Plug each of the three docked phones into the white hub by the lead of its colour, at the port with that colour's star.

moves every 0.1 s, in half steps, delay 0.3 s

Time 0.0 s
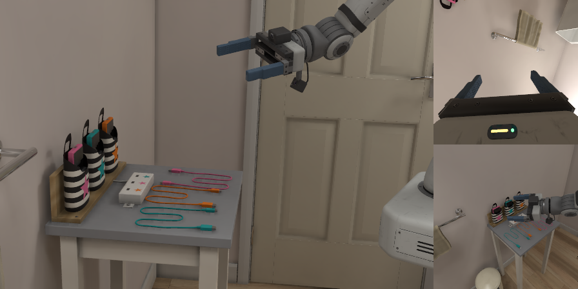C516 R509539534411518458545526415110e628466545

hold
B504500506
B514500521
R497502501 B525501542
B534501559
R498500499 B537501569
R501498498 B535502571
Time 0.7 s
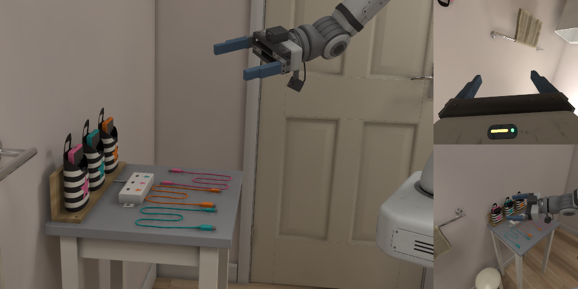C516 R506539532412518456547527416110e626466546

B526502561
B513503541
R504498501
hold
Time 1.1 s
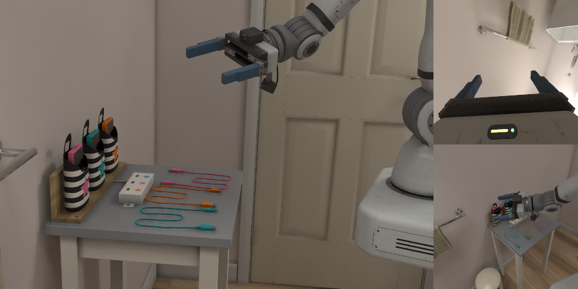C516 R495539521419518445558526423110e613466551

R501500503
hold
R499500502
hold
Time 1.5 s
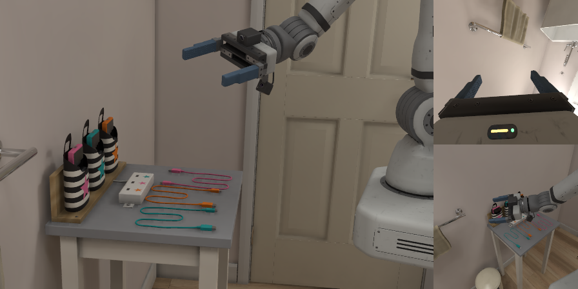C516 R495539516421518441561527426110e610466552

hold
hold
B500500500
R500504500
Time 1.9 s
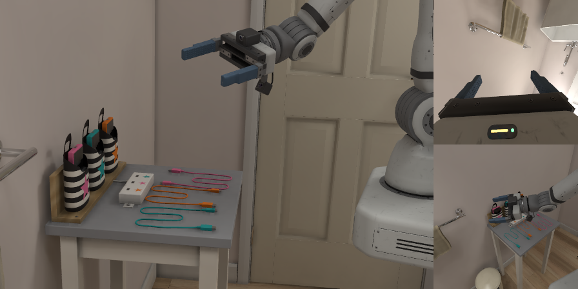C516 R495539517421518441562526426110e610466552

R500510500e500510500
R500518500e503520499
R501526498e503530499
R500534500e502536501
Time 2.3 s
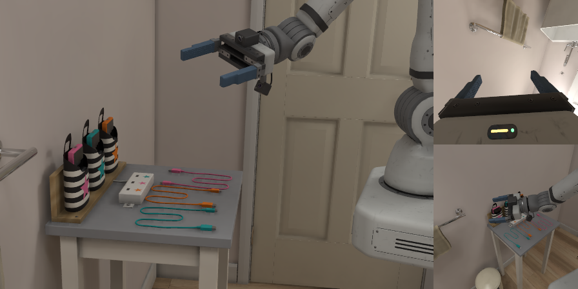C516 R494540517421518441562526426110e609466552

R500542500e500540500
R500548500e496542499
R500552500e491544499
R499548502e496544499
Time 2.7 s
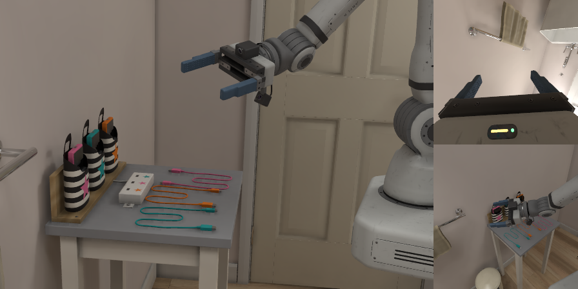C516 R495547517421518441562526426110e609472552

R499544502e497544501
R500542500e500542500
R500544500e500542500
R500540500e503542499
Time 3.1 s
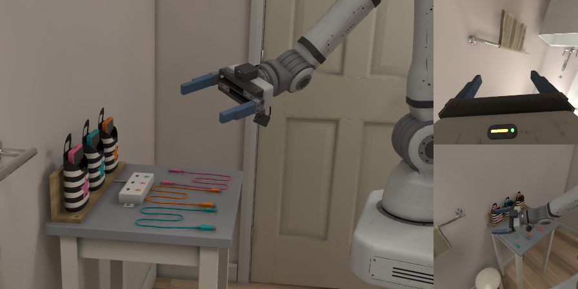C516 R495557517421518441562526426110e608481552

R500540500e503542499
R500542500e500542500
R500542500e500542500
R500540500e503542499
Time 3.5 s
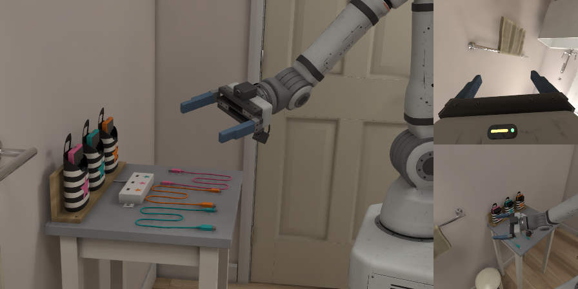C516 R495565517421518441562526426110e608491552

R500542500e500542500
R500542500e500542500
R500540500e502542501
R502542501e500542500
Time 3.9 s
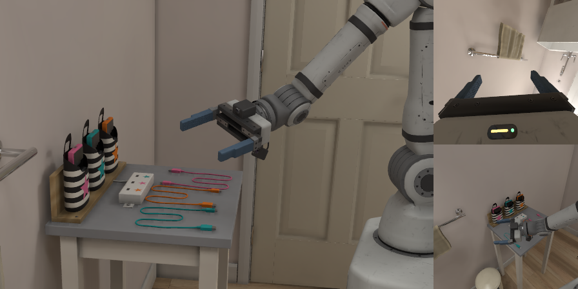C516 R495574517421518441562526426110e608500552

R500542500e500542500
R500540500e503542499
R500540500e502542501
R500542500e500542500
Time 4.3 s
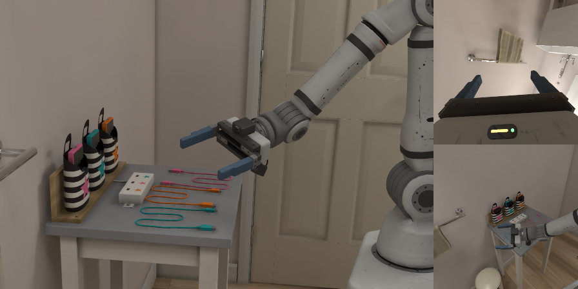C516 R495583517421518441562526426110e608509552

R500544500e498542499
R500540500e502542501
R500542500e500542500
R500540500e502542501
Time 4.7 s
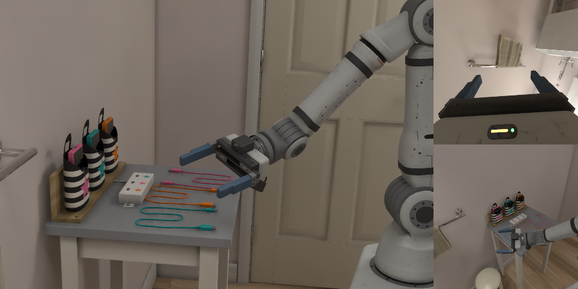C516 R495592517421518441562526426110e608518552

R500542500e500542500
R500540500e502542501
R500544500e500542500
R500542500e500542500
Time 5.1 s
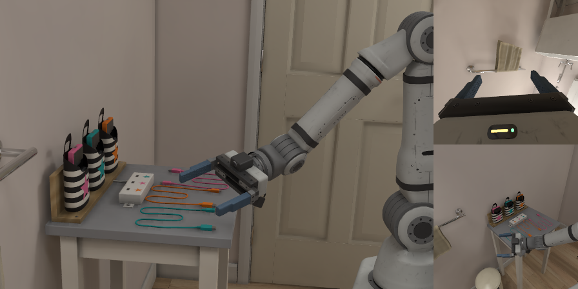C516 R495601517421518441562526426110e608527552

R500540500e502542501
R500536500e507542500
R500528500e512540501
R500520500e509528501
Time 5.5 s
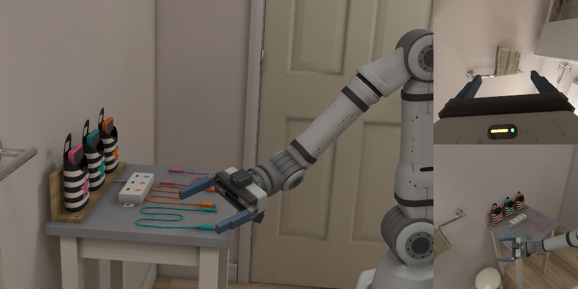C516 R495611517421518441562526426110e608536552

R500510500e503514499
hold
hold
R501502506503494499500
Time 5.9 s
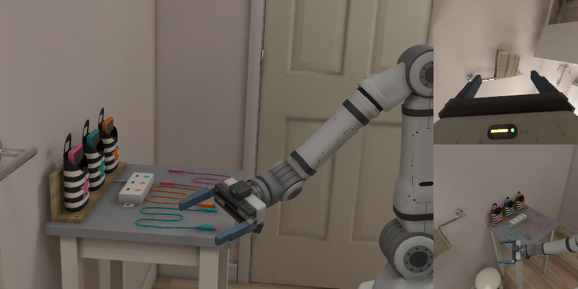C516 R495616517421518441562526426110e610544552

R502502516507486500500
R501502527512476501500
R501500534514470500500
R502502537516466498500
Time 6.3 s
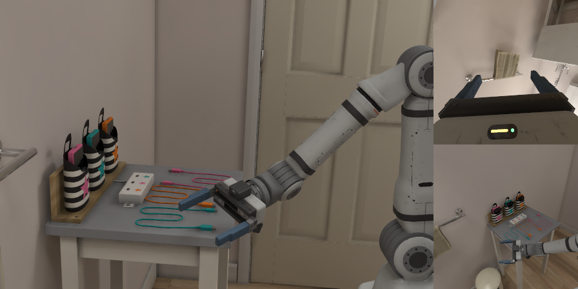C516 R495617517423519439564527428110e609544552

R503502538516466498500
R502502540516466498500
R502502540517466499500
R502504540517466499500
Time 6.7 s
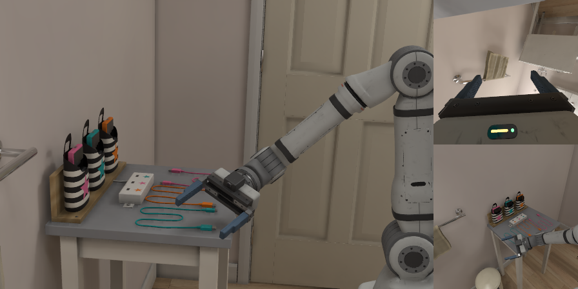C516 R495617524436525428576533444110e604544554

R502502540517466499460
R503502538517466499460
R503502538517466499460
R503502538516466498460
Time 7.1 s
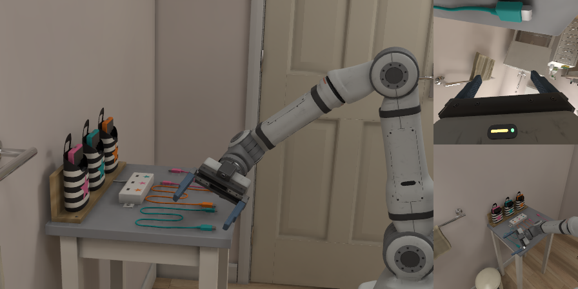C516 R496617533458536417588539473110e596546558

R500500539516466498460
R500500539516466498460
R502502540516466501460
R502502540516466501460
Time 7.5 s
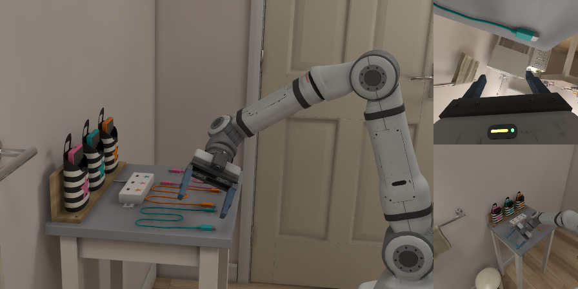C516 R497618542480547414592540500084e587548562

R503502538517466499500
R503502538517464499500
R502502540517464499500
R502500540517466499500
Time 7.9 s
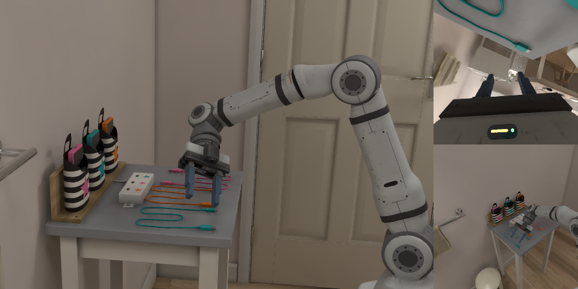C516 R497618550501558418588538528048e578552566

R502500540516466498500
R503502538516466498500
R502502537517466499500
R504500537517466499500
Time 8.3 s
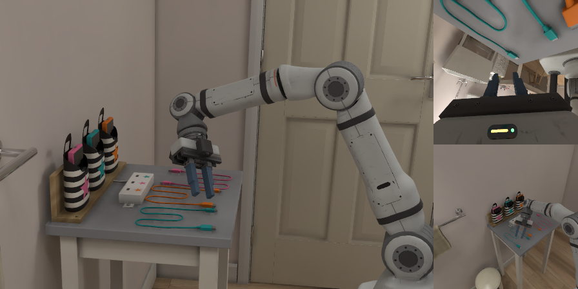C516 R497618558519566428579533551031e570556569

R503500538517466499500
R502502540517466499500
R502502540516466501500
R502502540518466502500
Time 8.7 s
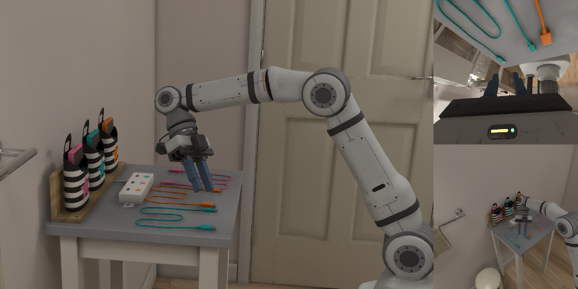C516 R498618566536574443564525573031e563560570

R504502541519466503500
R503502545518468502500
R503504550516470501500
R502518547513472499500
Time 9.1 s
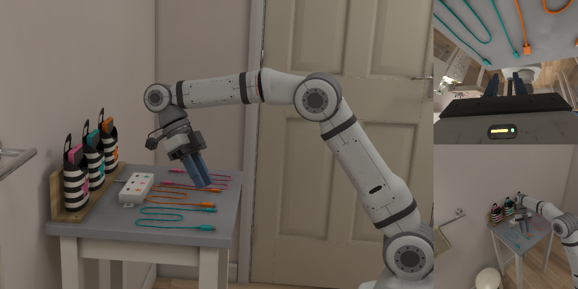C516 R498619576548581466541513590031e559563569

R504530537512476496500
R502534523508484496500
R502530508503492495500
R502518501
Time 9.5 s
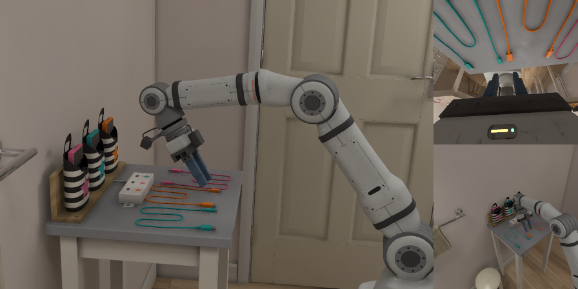C516 R499620585552584484523504597031e557564568

hold
R500500500
hold
hold
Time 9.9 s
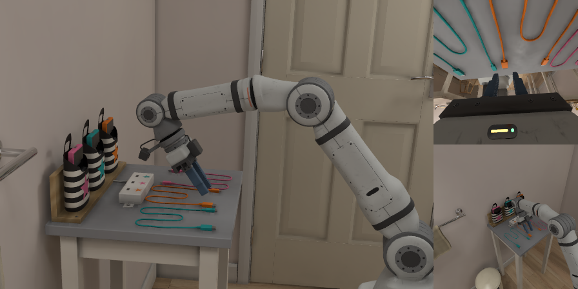C516 R499626587556583491515500599031e555565568

R501508498499500497493
R501516498500500493491
R501526498501500488500
R503528499499500487500
R503526499
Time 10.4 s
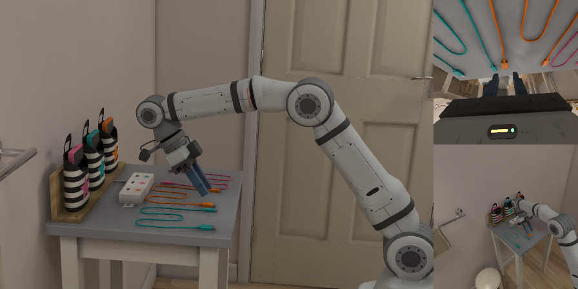C516 R499628587557582491515500599031e555565568

R501520498
R501514498
R500510500
hold
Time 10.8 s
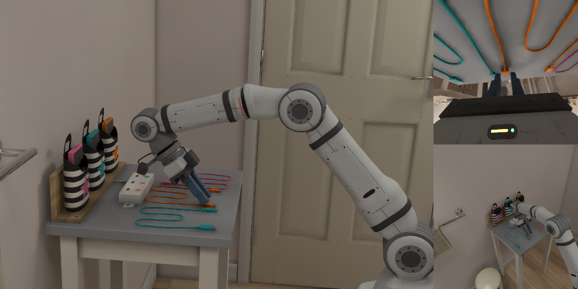C516 R500633587562578491515500599022e551569569

hold
R500500500500500500478
hold
hold
hold
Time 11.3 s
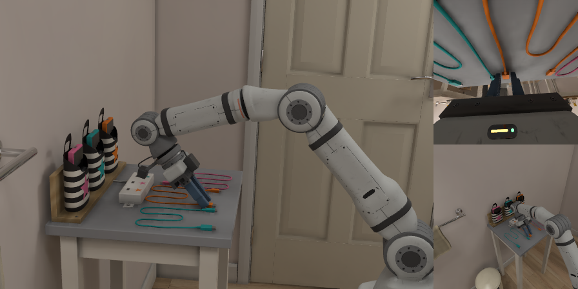C516 R500635587562578491515499599022e550569569

hold
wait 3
R500486500501500503500
R500472500502500508500
R493462500502500518500
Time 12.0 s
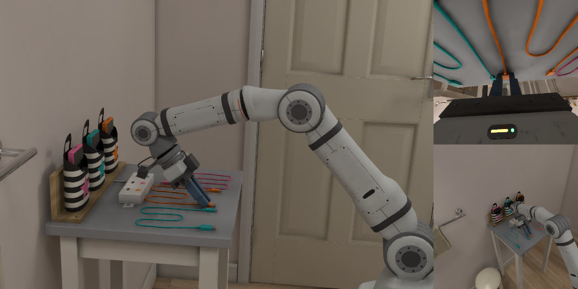C516 R499635587562578491515499599015e550569569

R483462503502500526500
R472468505505500532500
R465474505505498535500
R463476504504498537500
